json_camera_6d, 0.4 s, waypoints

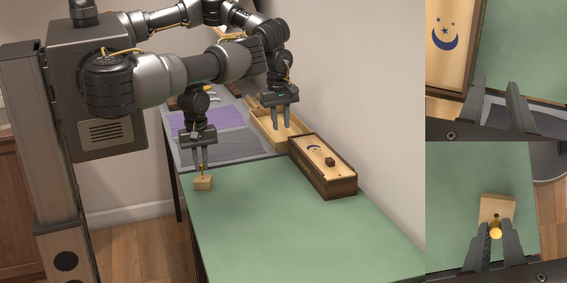R -34 73 1518, 10 91 40, -98 17 -14, 15. L 212 -52 1541, 12 90 42, -97 19 -12, 25. Base. Camera 749, -10 -91 -40
{"right": {"position": [-0.034, 0.073, 1.518], "rotation": [0.193, 0.381, -0.904, -0.976, 0.169, -0.137], "gripper": 0.015}, "left": {"position": [0.212, -0.052, 1.541], "rotation": [0.190, 0.391, -0.901, -0.974, 0.190, -0.123], "gripper": 0.025}, "base": [0.000, 0.000, 0.000]}

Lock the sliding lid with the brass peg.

{"right": {"position": [0.012, 0.038, 1.485], "rotation": [0.193, 0.380, -0.905, -0.976, 0.169, -0.137], "gripper": 0.000}, "left": {"position": [0.212, -0.052, 1.540], "rotation": [0.190, 0.391, -0.900, -0.974, 0.190, -0.123], "gripper": 0.025}, "base": [0.000, 0.000, 0.000]}
